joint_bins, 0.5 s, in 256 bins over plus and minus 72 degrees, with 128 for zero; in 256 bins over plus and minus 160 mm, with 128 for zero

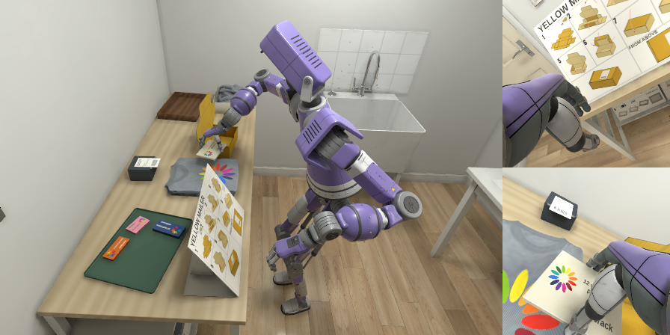R joints 87 79 -94 125 30 -66 94, 431 -336 921, 4 3 -100, 88 -47 2, 96, tips 16 -11 123, 21 104 125, 4 104 125, -13 103 122. L joints -37 32 50 135 65 -55 -12, 251 401 923, 9 -1 -100, -99 9 -9, 41, tips 15 -19 124, 21 -75 125, 4 -75 125, -12 -75 122. Torso joints 478. Base. Camera 491 1003 1796, -16 -78 -60, -98 18 3

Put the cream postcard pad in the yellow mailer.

120 159 129 117 140 172 94 227 127 128 128 128 129 128 129 128 128 127 127 128 128 128 128 128 128 128 128 108 128 128 128 128 128 128 128 128 128 128 128 128 128 128 128 128
